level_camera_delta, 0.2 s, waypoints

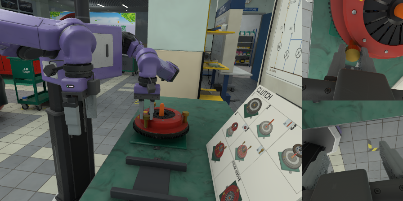R -172 215 471, 2 100 0, -10 0 -99, 94. L -8 283 693, 0 100 0, 100 0 -3, 26. Base. Camera 401, 1 30 95, 100 -4 0

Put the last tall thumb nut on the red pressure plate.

R501500500 L501501500500557500494 B500500500
